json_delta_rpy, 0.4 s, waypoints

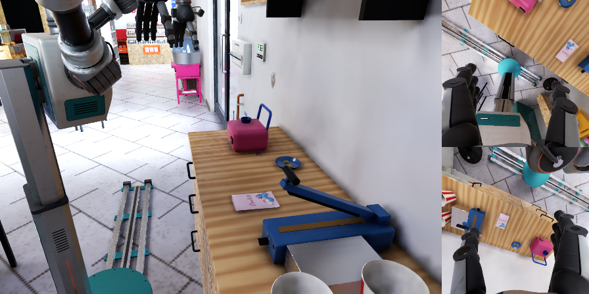R 225 -344 1480, 0 0 -100, 0 100 0, 126, tips 0 -75 145, 23 74 147, 0 74 147, -23 74 147. L 479 -77 1425, 0 0 -100, 0 -100 0, 126, tips 0 76 145, 23 -74 147, 0 -74 147, -23 -74 147. Base. Camera -174 -1134 1536, 56 72 -41, 79 -62 0

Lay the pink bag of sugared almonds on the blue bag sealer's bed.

{"right": {"position": {"x": -0.5, "y": 0.8, "z": 0.2}, "rotation": {"roll": 0.0, "pitch": -0.1, "yaw": 0.0}}, "left": {"position": {"x": -0.4, "y": 0.7, "z": 0.3}, "rotation": {"roll": 0.1, "pitch": 0.0, "yaw": 0.0}}, "base": {"forward": -10.3, "left": -20.0, "turn_left": 9.5}}
